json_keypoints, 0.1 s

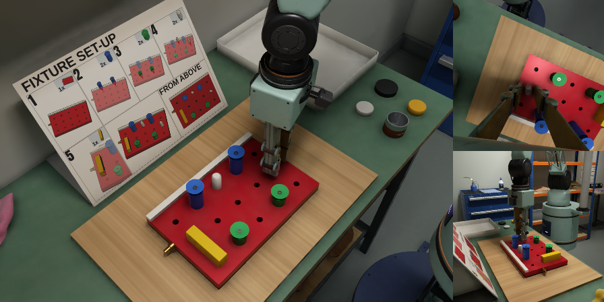R 469 273 73, 0 0 -100, -26 97 0, 34. Camera 129 766 823, 45 -45 -77, -72 -69 -1
{"arm": {"points": [469.1, 273.0, 193.1, 476.3, 247.2, 73.1, 462.4, 299.1, 73.1]}}

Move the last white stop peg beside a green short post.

{"arm": {"points": [469.2, 272.9, 200.1, 476.3, 247.1, 80.1, 462.4, 299.1, 80.2]}}
